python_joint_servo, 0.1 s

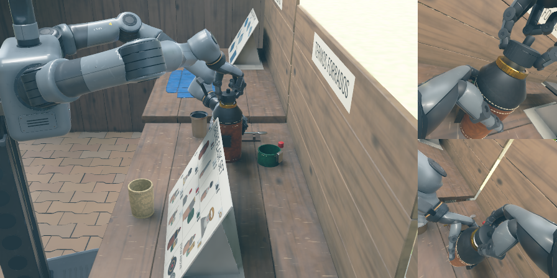R joints 100 60 -94 107 71 -53 67, 641 -60 239, 0 4 -100, 98 22 1, 43, tips 16 16 123, 26 76 125, 6 77 124, -13 42 57. L joints 93 37 -116 64 -144 -30 -41, 646 -55 114, -27 -82 -50, -95 31 0, 96, tips 17 12 122, 29 -107 123, 6 -98 125, -17 -97 121. Torso joints 585. Base. Camera 175 -1299 750, 27 85 -46, 95 -31 -1
right.servo_j([1.740, 1.055, -1.640, 1.874, 1.246, -0.922, 1.165])
right.gripper.move(0.043)
right.move_thumb(0.016, 0.016, 0.123)
right.move_index(0.026, 0.076, 0.125)
right.move_middle(0.006, 0.077, 0.124)
right.move_ring(-0.013, 0.042, 0.057)
left.servo_j([1.629, 0.637, -2.020, 1.120, -2.505, -0.515, -0.719])
left.gripper.move(0.096)
left.move_thumb(0.017, 0.012, 0.122)
left.move_index(0.029, -0.107, 0.123)
left.move_middle(0.006, -0.098, 0.125)
left.move_ring(-0.017, -0.097, 0.121)
torso.move(0.585)
base.move(0.000, 0.000, 0.000)

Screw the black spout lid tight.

right.servo_j([1.777, 0.935, -1.666, 1.845, 1.172, -1.228, 1.690])
right.gripper.move(0.028)
right.move_thumb(0.020, 0.049, 0.114)
right.move_index(0.025, 0.058, 0.121)
right.move_middle(0.006, 0.059, 0.119)
right.move_ring(-0.013, 0.041, 0.057)
left.servo_j([1.624, 0.638, -2.014, 1.118, -2.504, -0.515, -0.728])
left.gripper.move(0.084)
left.move_thumb(0.016, -0.011, 0.125)
left.move_index(0.028, -0.084, 0.128)
left.move_middle(0.005, -0.084, 0.125)
